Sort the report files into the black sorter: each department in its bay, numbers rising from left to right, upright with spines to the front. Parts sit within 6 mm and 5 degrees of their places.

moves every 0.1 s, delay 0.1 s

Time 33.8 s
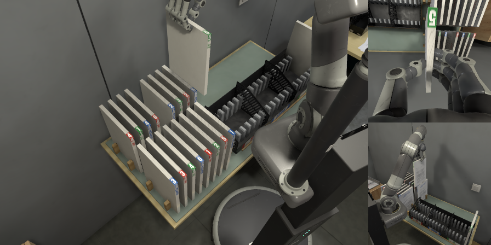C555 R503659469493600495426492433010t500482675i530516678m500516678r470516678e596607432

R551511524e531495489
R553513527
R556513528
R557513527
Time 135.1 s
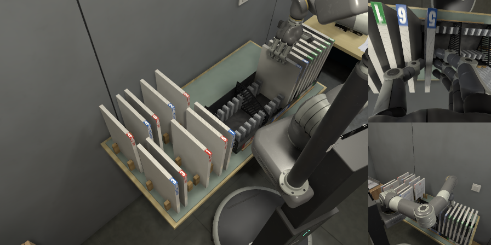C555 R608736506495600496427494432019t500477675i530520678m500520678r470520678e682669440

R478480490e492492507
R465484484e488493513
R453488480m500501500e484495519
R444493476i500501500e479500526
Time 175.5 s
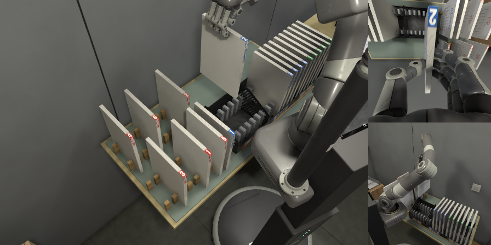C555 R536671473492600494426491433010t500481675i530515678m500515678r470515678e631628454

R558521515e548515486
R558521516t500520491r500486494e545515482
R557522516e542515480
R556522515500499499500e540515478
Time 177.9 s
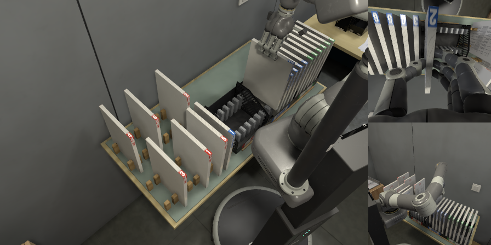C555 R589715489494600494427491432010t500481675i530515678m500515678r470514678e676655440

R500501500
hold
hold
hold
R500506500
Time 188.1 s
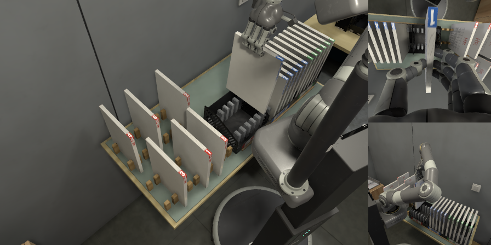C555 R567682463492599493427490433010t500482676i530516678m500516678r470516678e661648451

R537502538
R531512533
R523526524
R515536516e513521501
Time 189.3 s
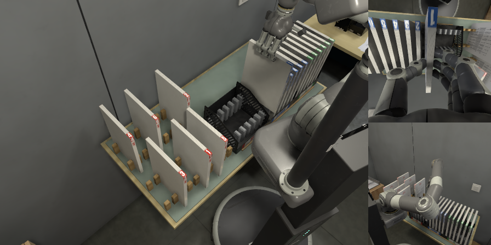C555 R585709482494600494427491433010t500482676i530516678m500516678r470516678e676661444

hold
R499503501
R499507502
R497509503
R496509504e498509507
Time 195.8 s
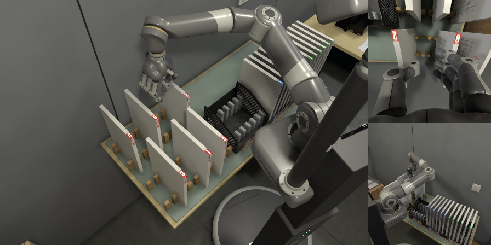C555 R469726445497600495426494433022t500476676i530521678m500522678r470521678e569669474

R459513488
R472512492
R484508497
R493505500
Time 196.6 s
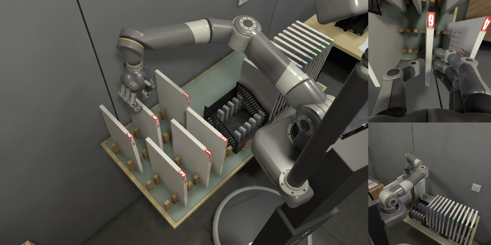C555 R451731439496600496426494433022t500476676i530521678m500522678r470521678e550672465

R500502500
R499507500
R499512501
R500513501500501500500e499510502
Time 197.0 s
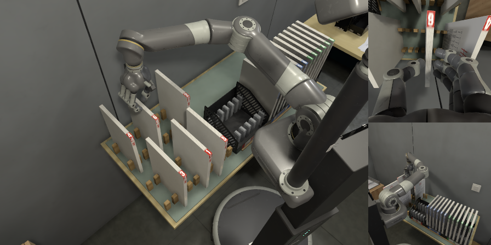C555 R451733439496600496426494433022t500476676i530521678m500522678r470521678e550673465

R500511500e502511503
R500507500
R501504500
R500502500
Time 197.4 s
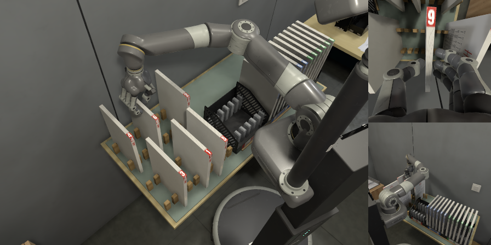C555 R451738440496600496426494433022t500476676i530521678m500522678r470521678e550677465

hold
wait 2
R501501500t500504500i500495500m500495500r500495500
R501503500
Rt500504500i500495500m500495500r500495500
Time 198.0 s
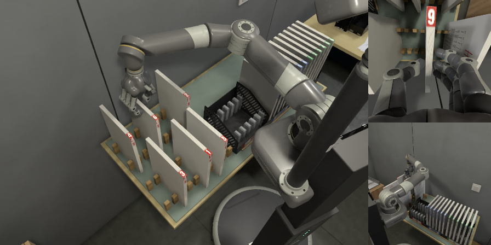C555 R451738440495600496426494433021t500477676i530521678m500521678r470521678e550677466

Rt500504500i500495500m500495500r500495500
Rt500499500i500495500m500495500r500495500
Ri500499500m500498500r500500499
Rt500508497i500497498m500497498r500497498
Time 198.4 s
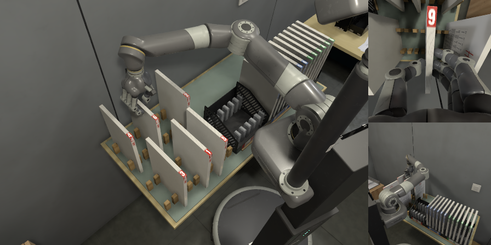C555 R451739440495600496426494433013t500479676i530515679m500516678r470516679e550678466

Rt500518493i500494497m500494497r500494497
R500500500t500524490i500490496m500491496r500490496
R500499500t500521491m500490496r500489496
R500494500i500489496m500489496
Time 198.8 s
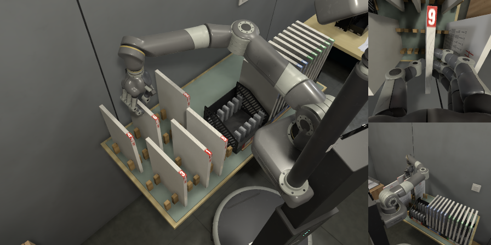C555 R451739440495600496426494433011t500481675i530515678m500515678r470515678e550678466

R500488500
R500478500500500501500
R501470500
R501472500e501487497
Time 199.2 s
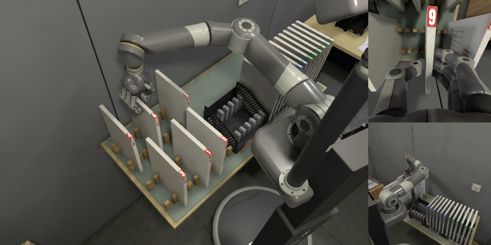C555 R451734440495600496426493433010t500481675i530515678m500515678r470515678e550675465

R501480499
R500490500
hold
hold
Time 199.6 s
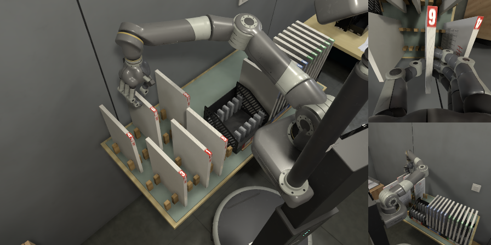C555 R451726440495600496426493433010t500481675i530515678m500515678r470515678e550670464

hold
R501487501499500501500
R503472502
R506460504e505479496
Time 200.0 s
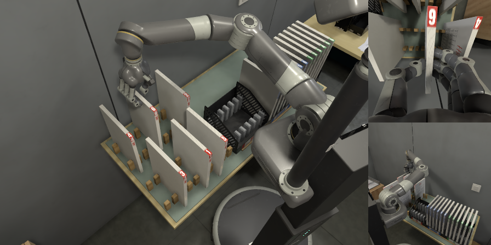C555 R451724440494600495426492433010t500481675i530515678m500515678r470515678e551669464

R509453506e507476495
R512447511499499500500e511470494
R516443514e514466493
R520442517500500500500e516464492
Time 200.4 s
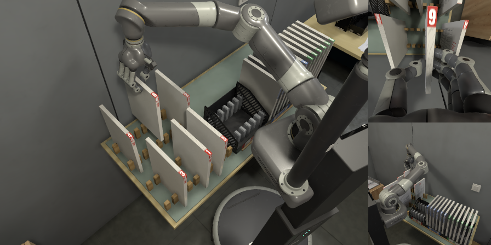C555 R454704443493600494426491433010t500481675i530515678m500515678r470515678e554658462

R522442519e517464490
R523442519e516465487
R524443520e515466484
R526448521e515469484
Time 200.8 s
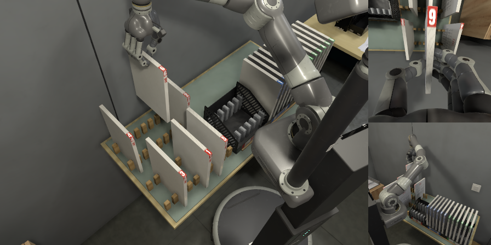C555 R463679451493600494427491433010t500481675i530515678m500515678r470515678e562643458

R530454521e518472487
R537465521e527478495
R544478520e537484504
R549493516e546493512
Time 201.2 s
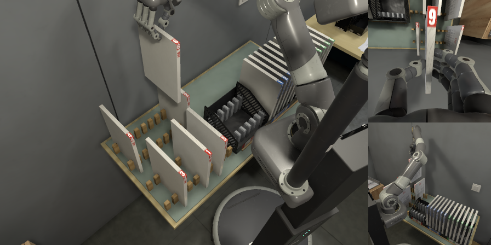C555 R476659460493600494427490433010t500481675i530515678m500515678r470515678e571631454

R552504512e552499515
R554514509e556506517
R556519507e558511516
R558523507e559515514
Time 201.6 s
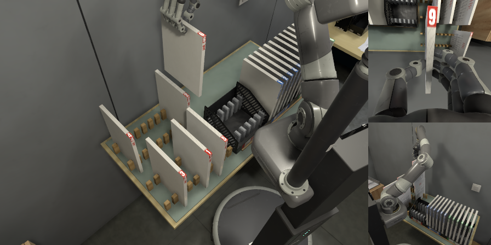C555 R498660465492600495427491433010t500481675i530515678m500515678r470515678e594631461

R560525507e559517510
R560525506e559519506
R559525506e558520501
R559526506e557520496
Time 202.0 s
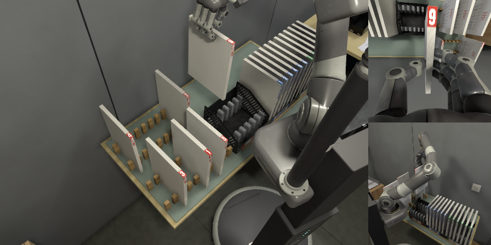C555 R524671468492600495426491433010t500481675i530515678m500515678r470515678e621639466

R559526506e557521491
R559526506e555521487
R559526506e554521482
R555529505e550522479
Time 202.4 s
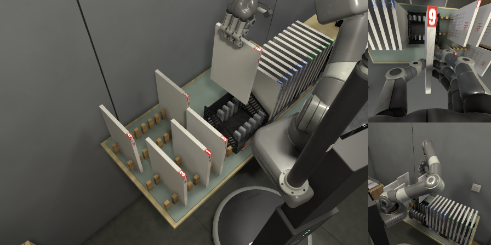C555 R550682471492600495426491433010t500481675i530515678m500515678r470515678e646649463

R550532505e545523478
R539534504e536523482
R528536503e527523487
R517532502e518520492
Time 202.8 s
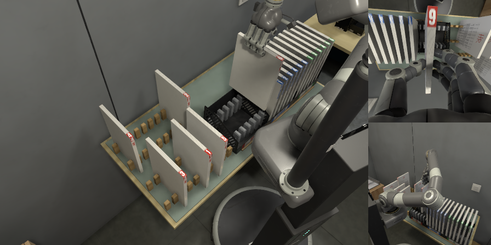C555 R571696473493600494426491433010t500481675i530515678m500515678r470515678e666660454

R509526501e510516497
R504517500
R501509499
hold
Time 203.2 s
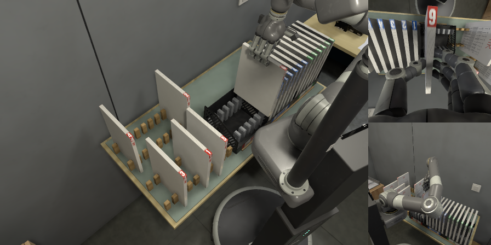C555 R576708474493600494426491433010t500481675i530515678m500515678r470515678e672668452

hold
R499504501
R498509503
R497511505
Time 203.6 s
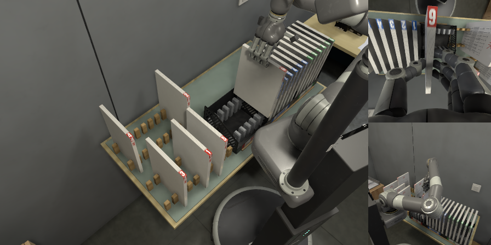C555 R576709474493600494426491433010t500481675i530515678m500515678r470515678e672668452

R496511506
R497511504
R499510502e499508503
hold
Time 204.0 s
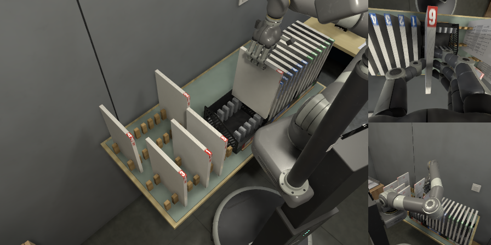C555 R575715476494600494426491433010t500481675i530515678m500515678r470515678e671671454

R500501500
hold
hold
R499505500
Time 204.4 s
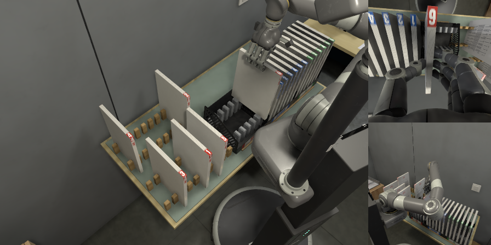C555 R575717476493600494426491433010t500481675i530515678m500515678r470515678e671672454

R499513500501500500500
R499523500
R500530499e503521502
R499532498e502524503
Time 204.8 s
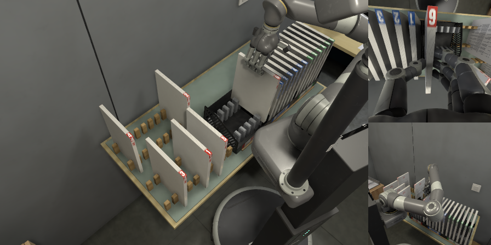C555 R574725476494600495426492433010t500481675i530515678m500515678r470515678e672675455

R498529498500500499500
R498522498
R499514498i500488495m500489495r500490497
R500507499
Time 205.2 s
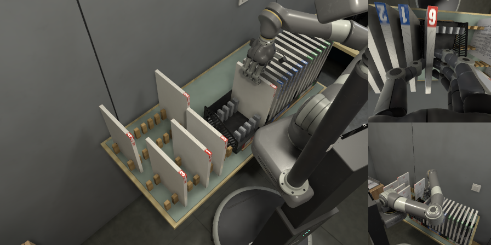C555 R574737476495600495426492433010t500481675i530515678m500515678r470515678e672683456

hold
R500500500
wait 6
R500501500t500518492i500489496m500490496r500491497
Rt500508497i500495498m500495498r500496499
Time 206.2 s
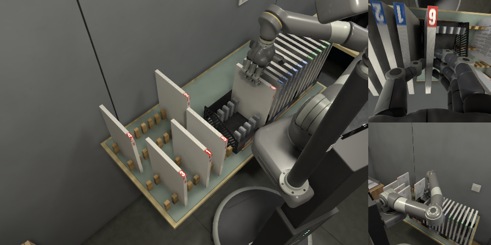C555 R574738476494600495426493433010t500482675i530515678m500515678r470515678e672684456

Rt500499500i500501500m500501500r500501500
Rt500498500i500502500m500502500r500502500
Rt500497500i500503500m500503500r500503500
Rt500497500i500503500m500503500r500503500
Rt500497500
Rt500497500
Rt500497500
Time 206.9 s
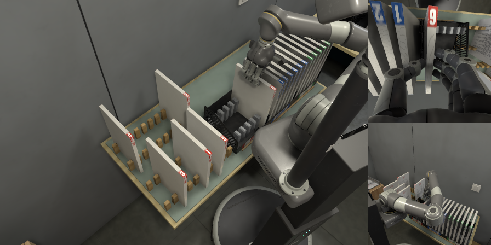C555 R574738475495600495426493433017t500479675i530519678m500519678r470519678e672684456

R500496501
R500489501t500496501
R497483497t500498501i500502500m500501500r500502500e497493502
R493480491t500501501e493493505
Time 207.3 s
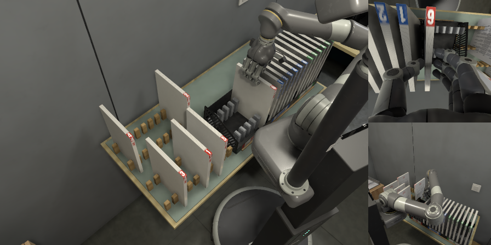C555 R574735476495600495426493433020t500476675i530519678m500520678r470520678e672682456

R485481483e487493510
R476485474t500501500m500501500e481495516
R468490466m500501500e471499523
R462493459e461503529
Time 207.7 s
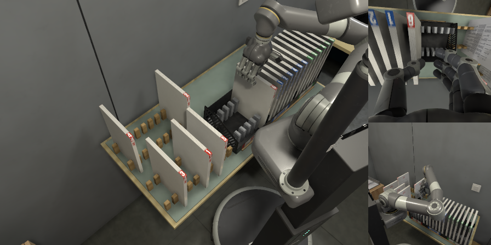C555 R566727467495600495426493433020t500477676i530521678m500521678r470521678e667680460

R459496456e455505531
R459499455e449505530
R459501455500500500500e442505529
R459501455e437502525
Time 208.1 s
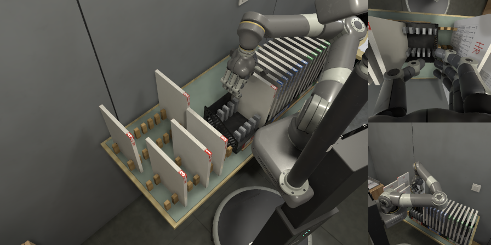C555 R548726447495600496426494433021t500477676i530521678m500521678r470521678e647680473

R459500455e434501520
R460500455e431503515
R461503458e432503509
R463508461e435505503
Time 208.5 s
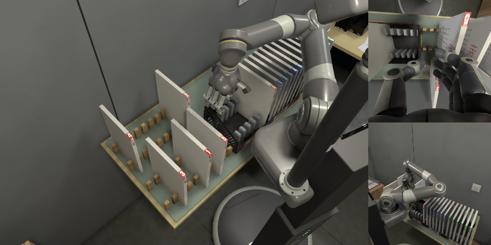C555 R530726428496600496426494433021t500477676i530521678m500521678r470521678e617680482

R470510468e449507500
R479511477e464509498
R488509486
R493505493
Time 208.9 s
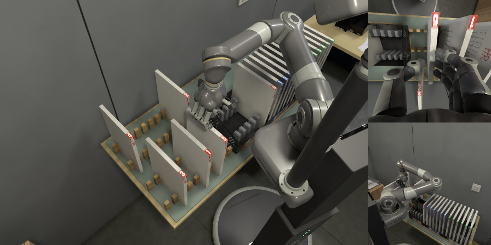C555 R519730415496600496426494433021t500477676i530521678m500521678r470521678e594682483

R496503497
R499501499500500500500
hold
hold
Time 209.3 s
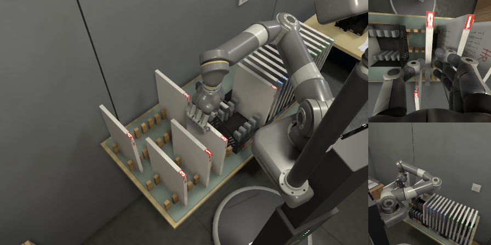C555 R517731414496600496426494433021t500477676i530521678m500521678r470521678e591683483

R500506500
R500511499
R500512499
R500511500
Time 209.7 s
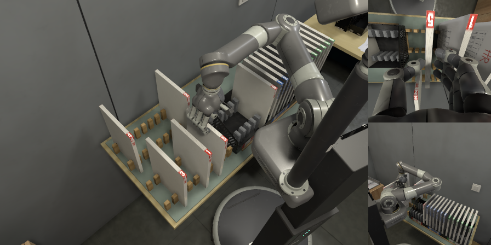C555 R517734413495600496426494433021t500477676i530521678m500521678r470521678e591684483

R500509500
R500506500
hold
hold
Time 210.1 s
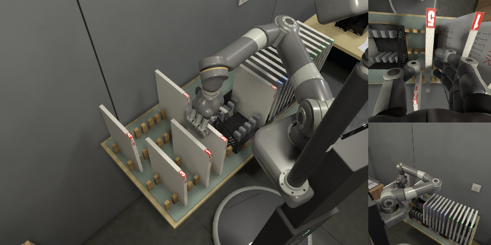C555 R517738413495600496426494433021t500477676i530521678m500521678r470521678e591686483

hold
R501501500t500505500i500495500m500495500r500494500
R500503500
Ri500495500m500495500r500494500e500505501
R500501500t500505500i500495500m500495500r500494500
Rt500499500i500494500m500498500r500499500
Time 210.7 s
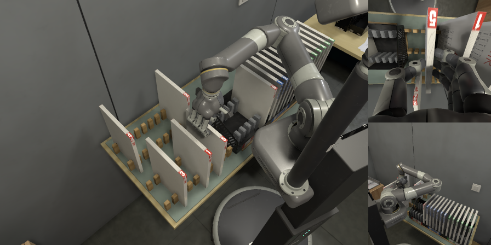C555 R517739413495600496426494433014t500480676i530517678m500517678r470517679e591687483

Rt500504498i500498499m500498499r500497498
Rt500513494i500495497m500494497r500493496
Rt500522491i500492496m500491496r500489496
Rt500522490i500490496m500490496r500489496
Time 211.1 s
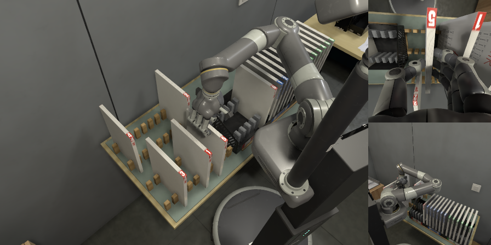C555 R517739413496600496426494433012t500480676i530515678m500515678r470515678e591687483

R500498500
R500494500r500488496
R500488500
R501479500i500489496m500490496
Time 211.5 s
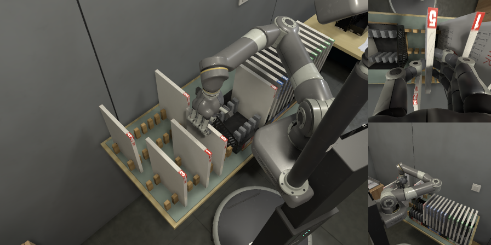C555 R517737413495600496426494433010t500482675i530515678m500515678r470515678e591687483

R501471500499500500500e500487499
R500473500e500491500
R500481500
R500490500500500500500
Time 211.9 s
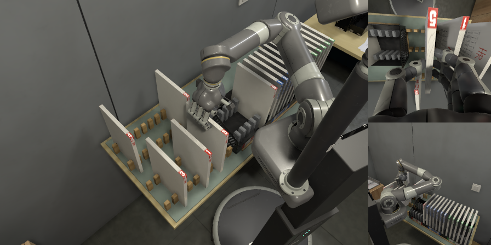C555 R517727413495600495426493433010t500482675i530515678m500515678r470515678e591682482

hold
hold
hold
R500486500500500501500
R502473501
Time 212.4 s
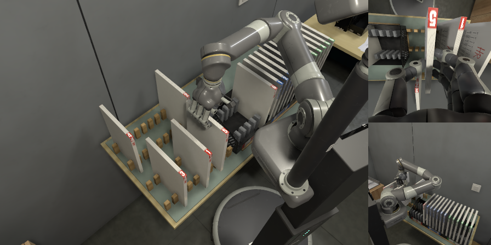C555 R517725413495600495426493433010t500482675i530515678m500515678r470515678e591680482

R506463505e507481498
R509458509499500500500
R515455517
R523455524e536475496
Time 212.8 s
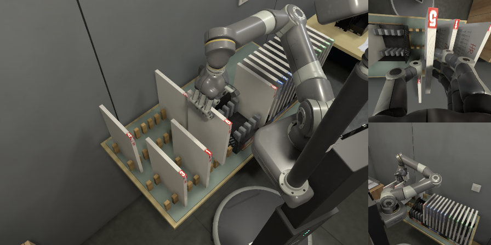C555 R519711415493600494426491433010t500482675i530515678m500515678r470515678e595672481

R531460530e546481495
R536468536e555484492
R539478540e562487488
R541488542e564493485
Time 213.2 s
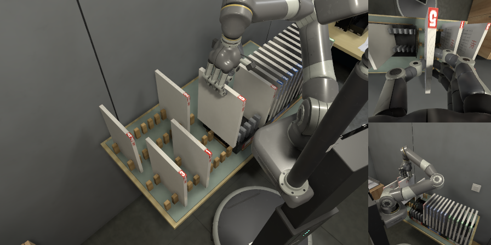C555 R532694428493600494426491433010t500482675i530515678m500515678r470515678e615664479

R542499543e562501483
R542508544e560506480
R540518542e555511479
R538525539e550514478
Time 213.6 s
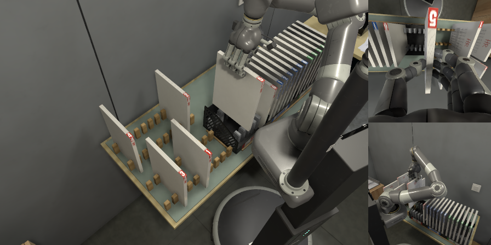C555 R550692447493600494427490433010t500482675i530515678m500515678r470515678e642665472

R534527536e543515479
R530526531
R523521524
R516516516
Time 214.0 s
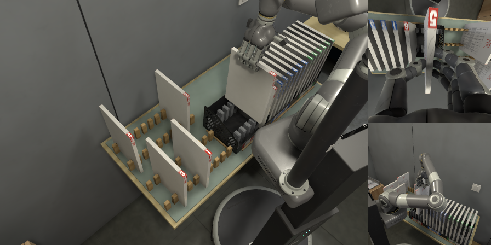C555 R565704463493600493427490433010t500482675i530515678m500515678r470515678e661671463

R509510510
R504504505
hold
hold
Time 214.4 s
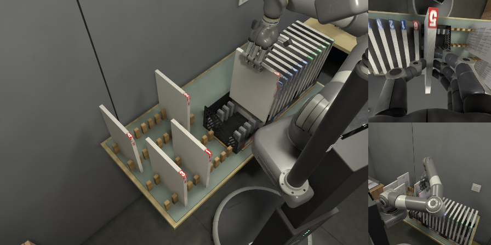C555 R570709468494600494426491433010t500482675i530515678m500515678r470515678e666673459

hold
R500504501
R499508502
R498510504500499500500e501510503
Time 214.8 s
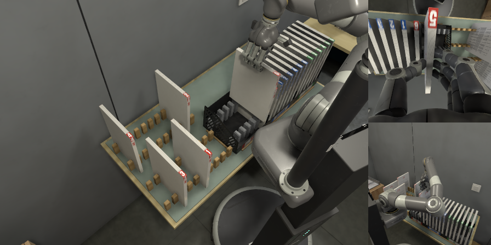C555 R570709468494600494426491433010t500482675i530515678m500515678r470515678e666673459

R497511505
R497511504
R499509502501500501500
R500505500
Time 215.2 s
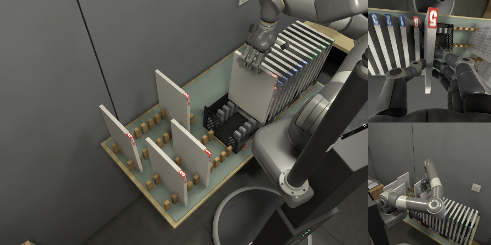C555 R568714470494600494427491432010t500482675i530515678m500515678r470515678e666677461

hold
hold
hold
R499506501
